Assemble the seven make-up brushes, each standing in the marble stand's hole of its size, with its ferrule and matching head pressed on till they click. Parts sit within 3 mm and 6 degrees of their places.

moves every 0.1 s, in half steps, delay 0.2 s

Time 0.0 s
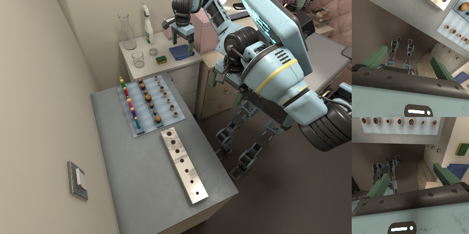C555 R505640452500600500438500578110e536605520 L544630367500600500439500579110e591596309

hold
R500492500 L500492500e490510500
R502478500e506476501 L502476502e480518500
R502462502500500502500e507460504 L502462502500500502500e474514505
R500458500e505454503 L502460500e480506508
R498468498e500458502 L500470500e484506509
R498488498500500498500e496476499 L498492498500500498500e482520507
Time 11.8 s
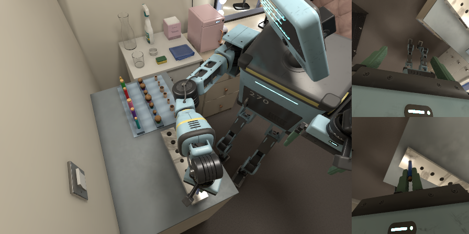C555 R521677292500600500408500539010e507632368 L590621301500600500428500569110e655592268

R500524500
R500534500
R500538500
R500532500
R500524500
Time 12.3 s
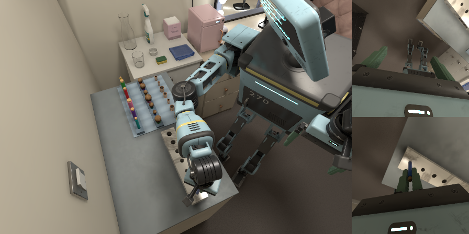C555 R521682292500600500408500539010e507635368 L590621301500600500428500569110e655592268

R500512500
hold
hold
hold
R500498500500500500518
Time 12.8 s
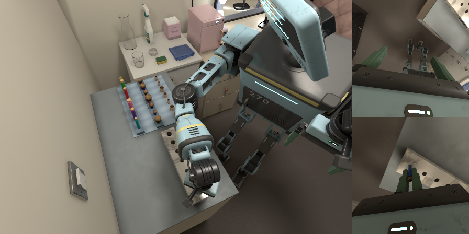C555 R521687292500600500408500539010e507638369 L590621301500600500428500569110e655592268

hold
hold
hold
hold
hold
hold
